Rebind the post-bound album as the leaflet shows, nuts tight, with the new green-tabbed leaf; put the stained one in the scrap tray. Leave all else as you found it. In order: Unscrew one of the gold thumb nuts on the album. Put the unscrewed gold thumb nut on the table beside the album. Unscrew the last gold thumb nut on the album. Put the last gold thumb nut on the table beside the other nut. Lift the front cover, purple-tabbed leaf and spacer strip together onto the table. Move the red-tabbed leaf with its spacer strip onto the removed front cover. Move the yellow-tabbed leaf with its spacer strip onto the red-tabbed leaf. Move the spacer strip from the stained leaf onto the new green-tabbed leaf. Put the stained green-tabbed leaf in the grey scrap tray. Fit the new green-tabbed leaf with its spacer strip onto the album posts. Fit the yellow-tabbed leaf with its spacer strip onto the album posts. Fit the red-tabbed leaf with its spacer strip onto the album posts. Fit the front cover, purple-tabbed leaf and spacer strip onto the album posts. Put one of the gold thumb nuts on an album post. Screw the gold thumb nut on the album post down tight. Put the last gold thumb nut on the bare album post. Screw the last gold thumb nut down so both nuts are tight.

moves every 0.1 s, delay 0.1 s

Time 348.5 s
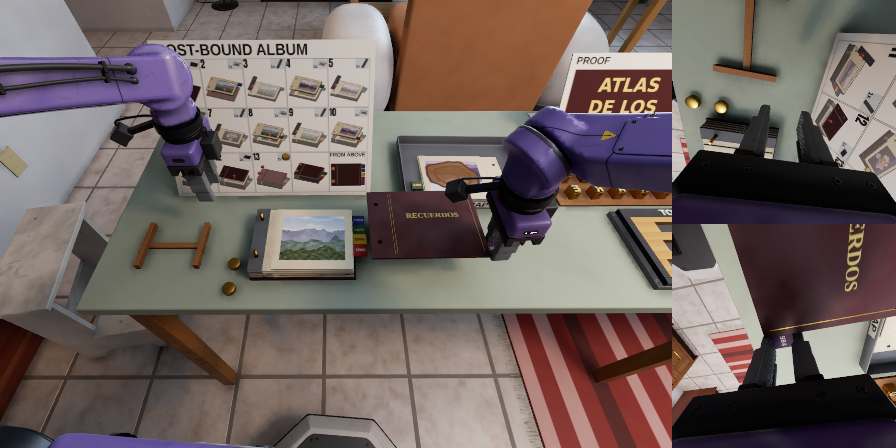C553 R564618326513599500499500600023e603525266 L438614357500600501500499600035e397532288 E504553

R463499499
R463499499500500501500
R462499500
R462498500
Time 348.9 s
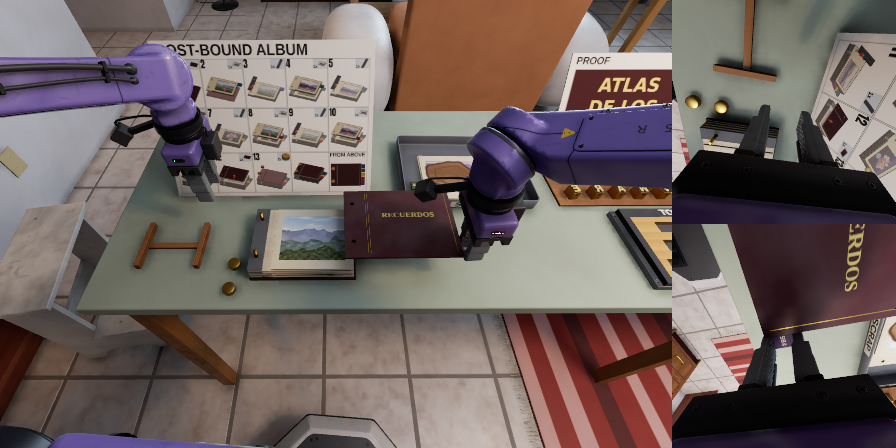C553 R553618326512599500500500600023e597523271 L438614357500600501500499600035e397532289 E504553

R462498500
R463498499
R463498499
R463498499e474497513
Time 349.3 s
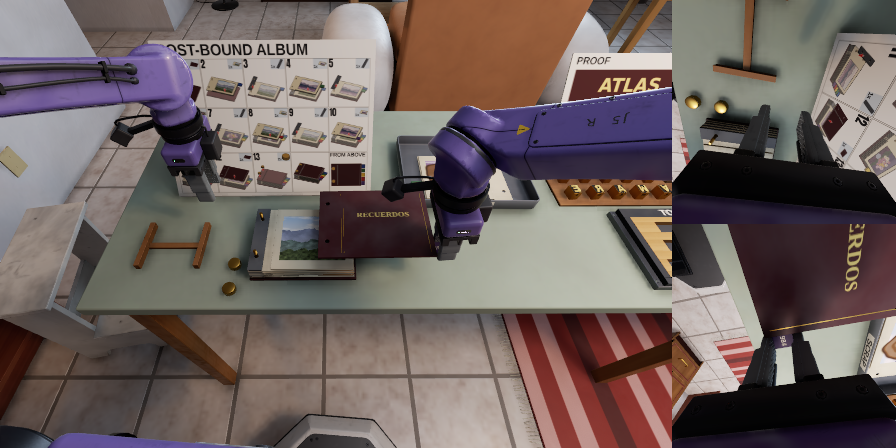C553 R542617326512599500500500600023e590523276 L438614357500600501500499600035e397532289 E504553

R462498500e473497513
R462499499e473498513
R462499500e474501513
R463499499501500501500e475502512
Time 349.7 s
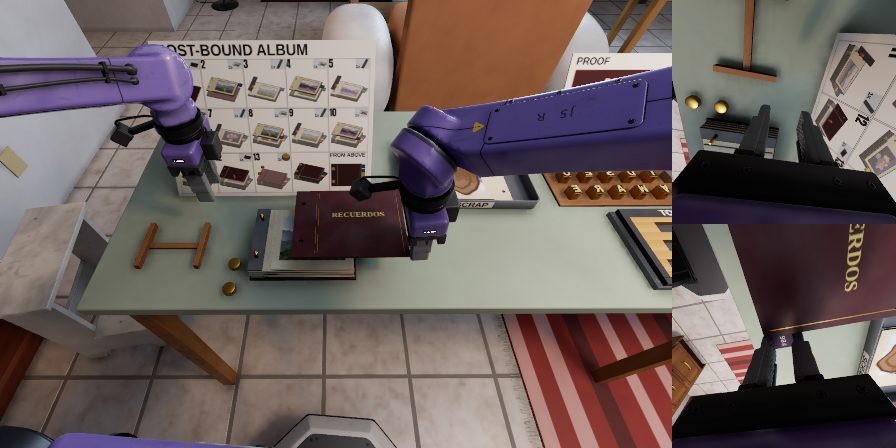C553 R530617326512599500500500600023e582522280 L438614357500600501500499600035e397532289 E504553

R463498500e475503512
R463498499
R463499499
R465501499
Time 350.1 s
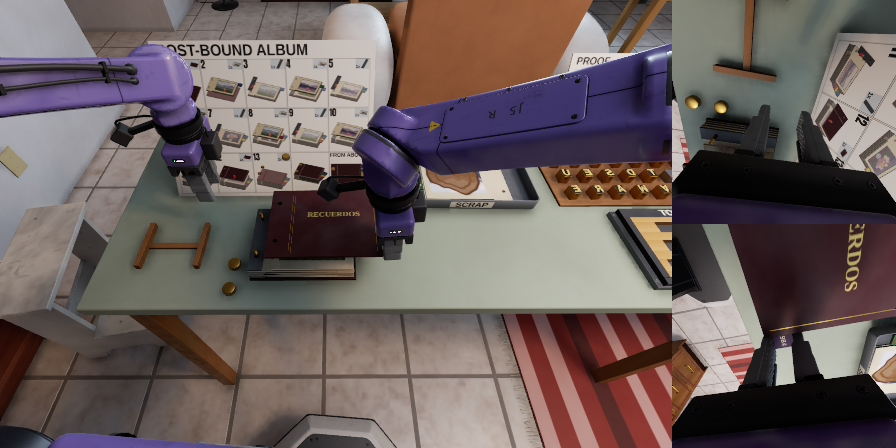C553 R519617326513599500500500600023e574523284 L438614357500600501500499600035e397532289 E504553

R473506499
R483510500
R491509500
hold
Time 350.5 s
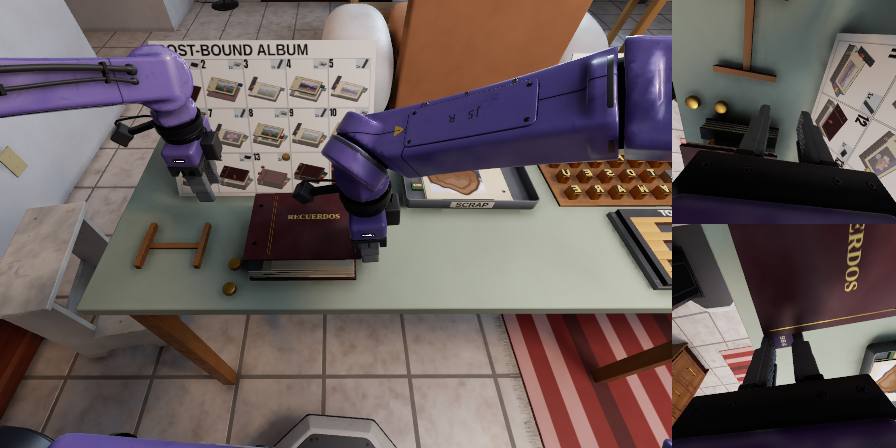C553 R512619326513599500500500600023e568524287 L439615357500600501500499600035e397532289 E504553

hold
R500500500
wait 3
R500501500
R499502500
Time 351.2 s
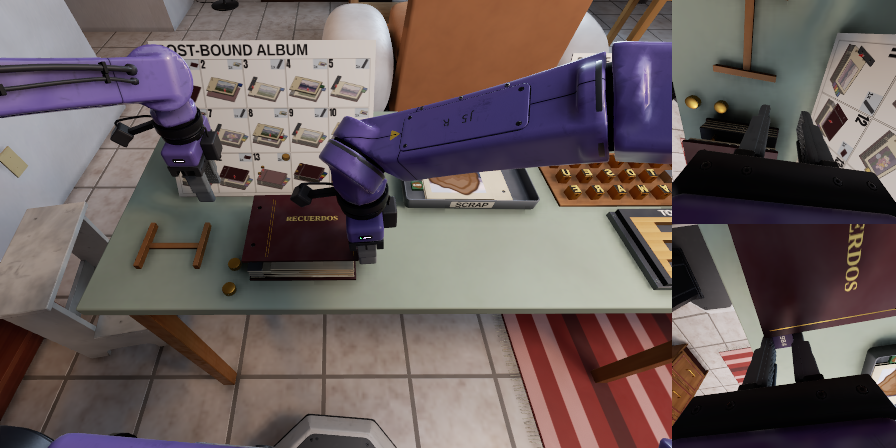C553 R511620326512599500500500600023e567525288 L438614357500600501500499600035e397532289 E504553

R499504500
R500506500
R500516499
R500524499
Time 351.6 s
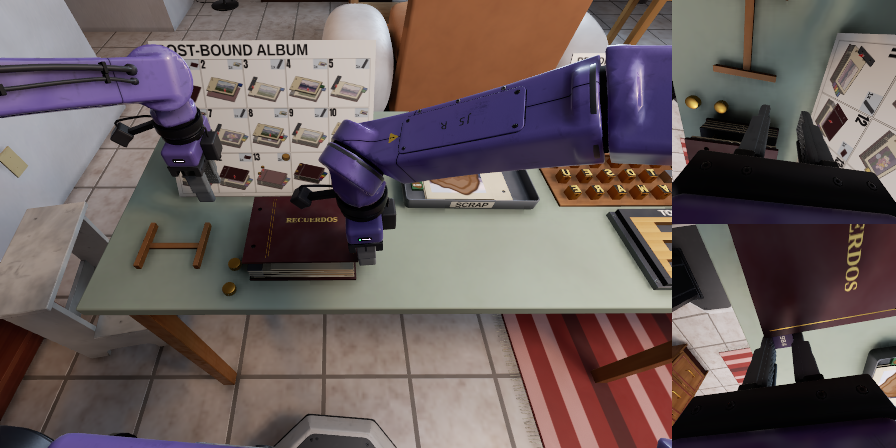C553 R511622326512599500500500600023e567526288 L438614357500600501500499600035e397532289 E504553

R500523499
R500515500
R500507500
hold
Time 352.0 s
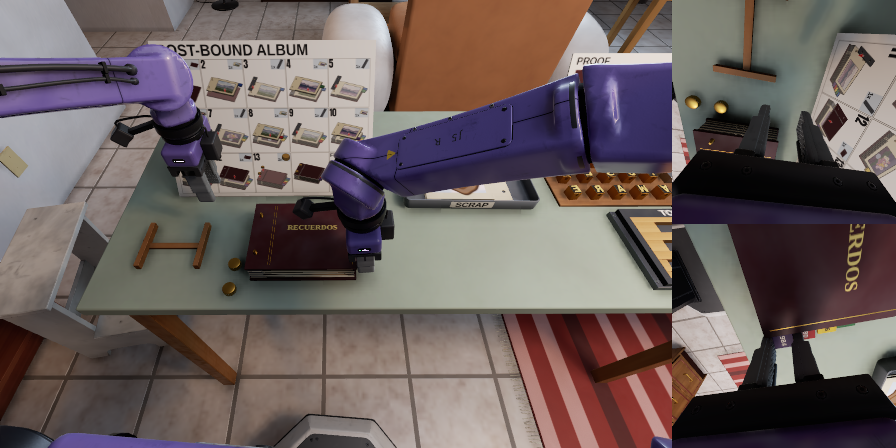C553 R511628326511599501500499600023e567528290 L438614357500600501500499600035e397532289 E504553

hold
hold
hold
R501501500500500497515 L504501486500500500503
R501501500500500497512 L508502470
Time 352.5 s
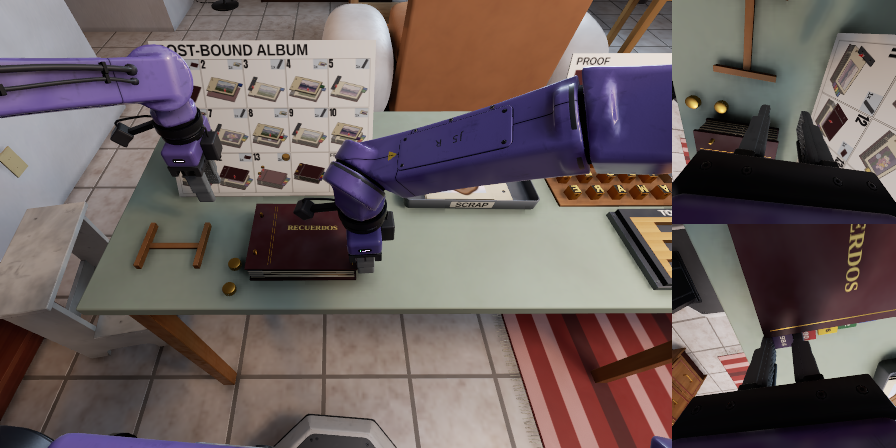C553 R511628326510599501500499600023e567529291 L438614357500600501500499600035e397532289 E504553

L514504451500500500495
R500497500500500499500 L517506438
R500487500 L520507430e485489470
R500475500500499500500 L520508427499500500505e485491470
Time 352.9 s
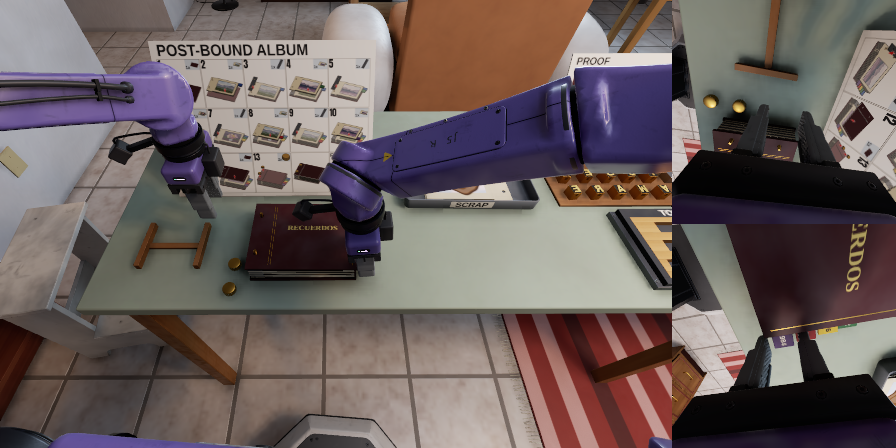C553 R511628326513599501500499600035e566528291 L442615346500600501500499600038e394530283 E504553

R498467499501494498500 L520509429
R496466498503488496500 L518511434
R495474498506478493500e489481484 L514518450
R496483500508470491500e485482484 L509526467
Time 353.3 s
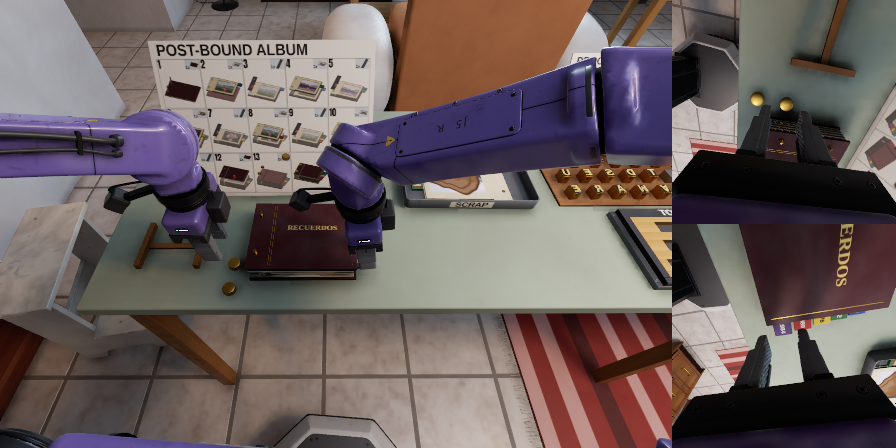C553 R510620326514599502495499600035e566525288 L447618325500600501500499600033e390527275 E504553

R496491502511464490500 L504532483
R496495503513461490500 L502533493
R494497503515459491500 L501525497
R493498502516459492500
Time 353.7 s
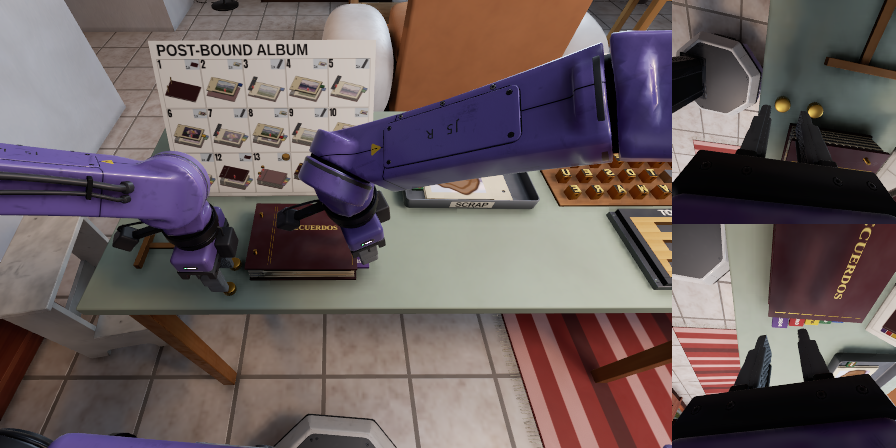C553 R509616326520596517463491592035e562520283 L450626317500600500500500600033e391527276 E504553

R491498501516459494500
R490498501516459496500
R489499501517459499500
R489499501517459501500
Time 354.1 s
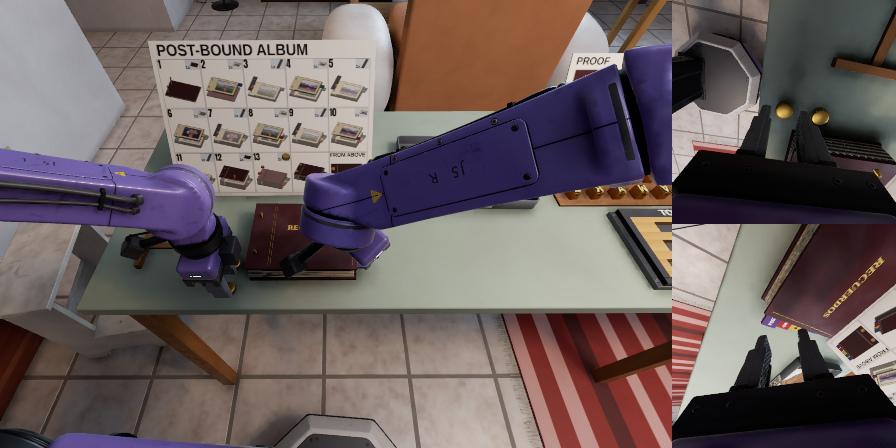C553 R507615327514590541427482566035e562516279 L450630316500600500500500600033e392527278 E504553

R489500501517459503500e515492486
R488501500515461504465e518495491
R489506501512469504500
R491512502508478503500
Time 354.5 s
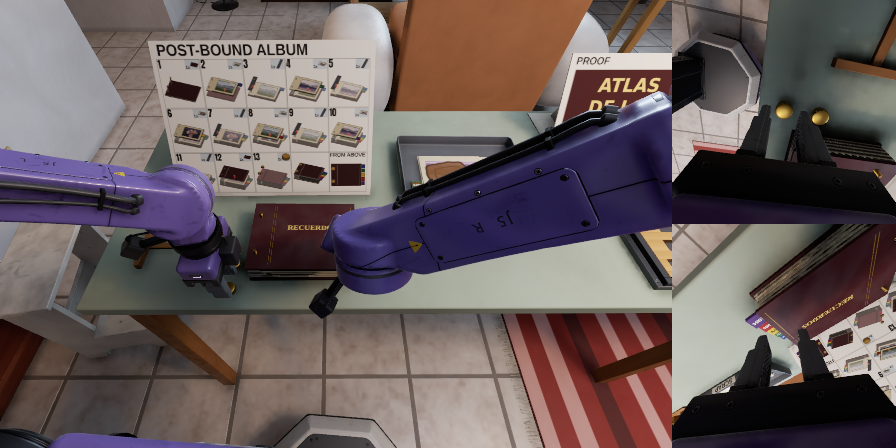C553 R504615328492581558408472526034e566513275 L450630316500600500500500600033e392527278 E504553

R494512503
R496508502502494501500
hold
hold
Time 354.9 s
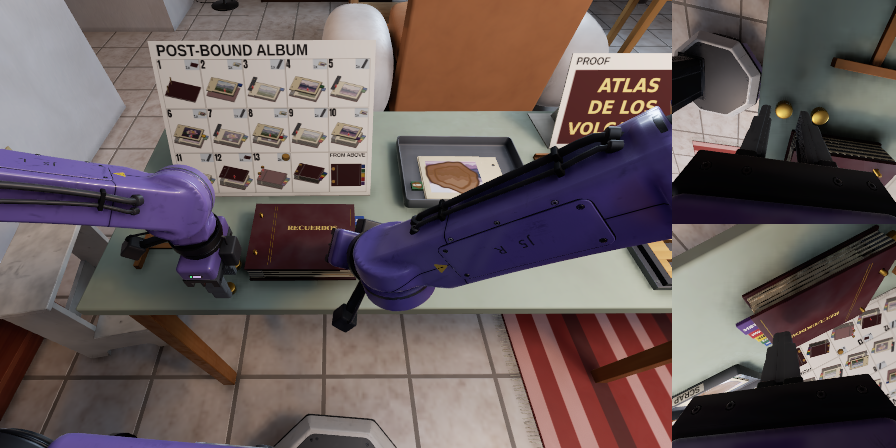C553 R501618328479577560405469506000e568515277 L450630316500600500500500600033e392527278 E504553

R500500500
hold
hold
hold
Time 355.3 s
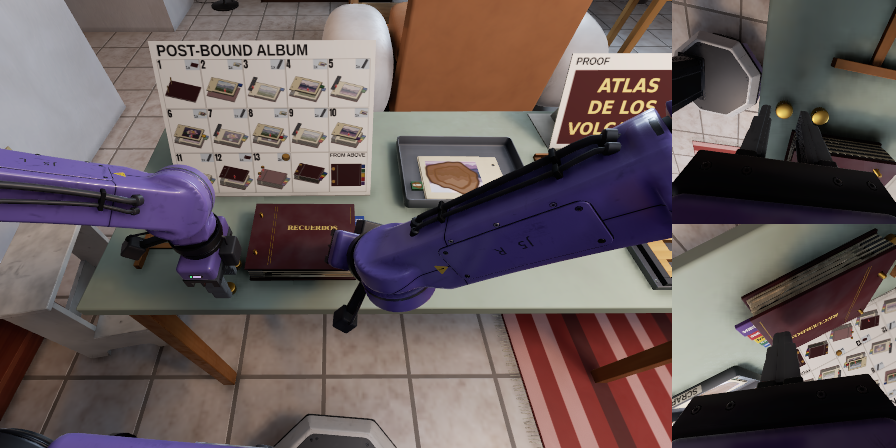C553 R501619328478577560405468505000e568515277 L450630316500600500500500600033e392527278 E504553

hold
L499507500e498505503
L499514500
L498518501
L499517500
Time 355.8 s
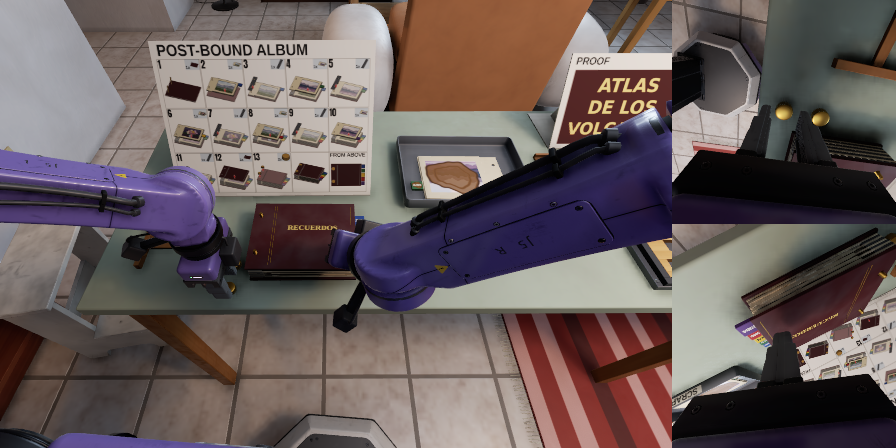C553 R501618328478577560405468505000e568515277 L449631316500600500500500600033e392528279 E504553

L500512500
L500508500
hold
hold
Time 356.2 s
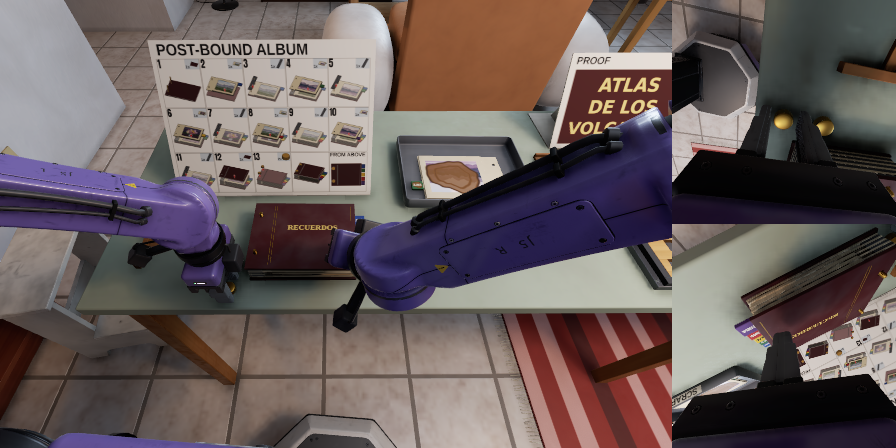C553 R501618328478577560405468505000e568515277 L449636316500600500500500600033e393529281 E504553

hold
L500500500500500500480
hold
hold
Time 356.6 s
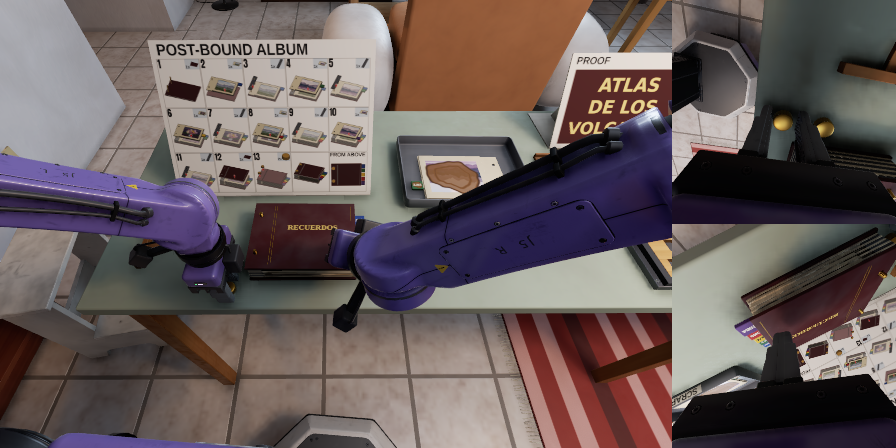C553 R501618328478577560405468505000e568515277 L449636317500600500500500600023e393529282 E504553

hold
L500498500
L500490499
L500480499
L500469499
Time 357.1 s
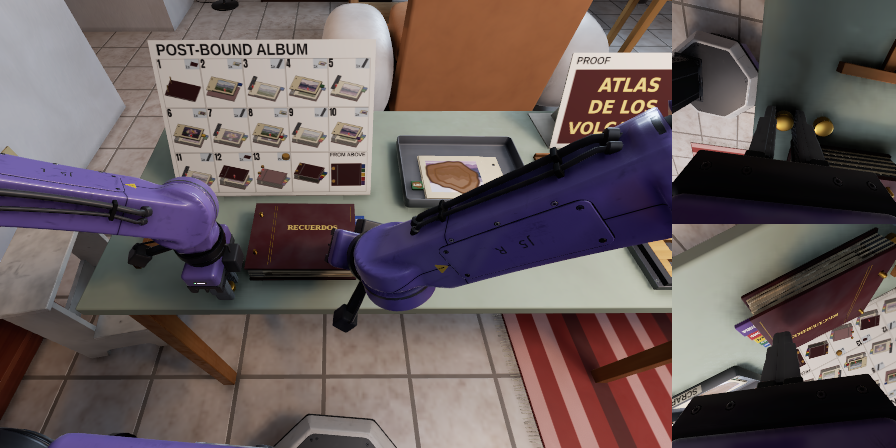C553 R501618328478577560405468505000e568515277 L449635316500600500500500600022e393529281 E504553

L500463500e491492479
L500462500
L500465500
L500476500
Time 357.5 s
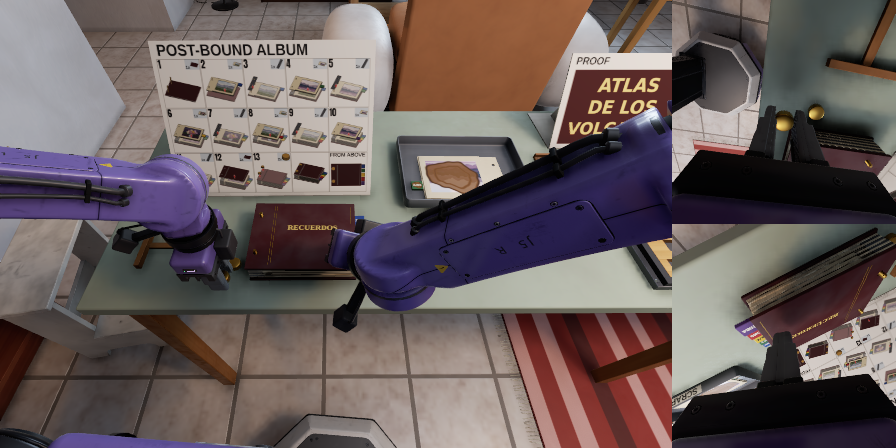C553 R501619328478577560405468505000e568515277 L449624316500600501500499600022e390527275 E504553

L500486500
hold
hold
hold
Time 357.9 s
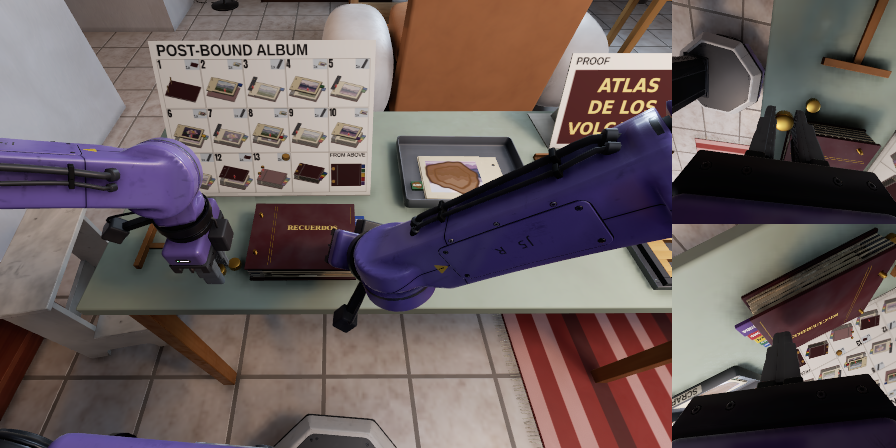C553 R501619328478577560405468505000e568515277 L449620316500600500500500600022e389526272 E504553

hold
R500505500 L502500502500488500500
R500510500 L504500503500476500500
R501513500 L506499506500460500500e522482501
R501513500 L508499507500448500500e529478501
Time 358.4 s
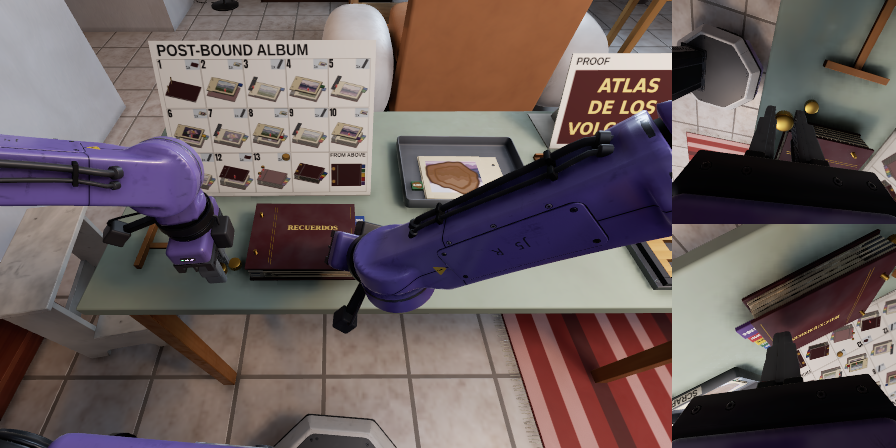C553 R501620328478577560405469505000e568516278 L450620317500600500487500599022e391524272 E504553

R501511500 L509499509500439500500e535475501
R500509500 L510499510500433499500e541473501
L510500510500430499500e546474500
L511500511500429499500e548475499
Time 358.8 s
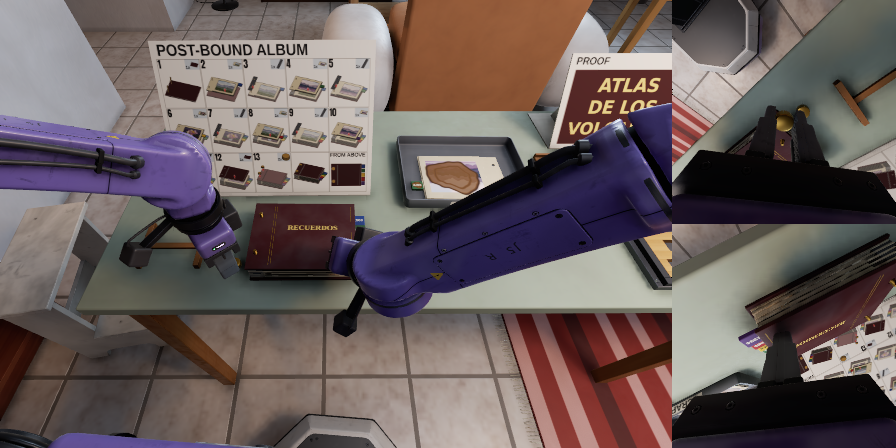C553 R501623328478576561405468505000e567518280 L452620319500600500432500573022e401517273 E504553

L511500512500428500500e550479498
L510499512500428500500e550482497
L510499512500427500500e550485497
L510500511500428500500e550487496
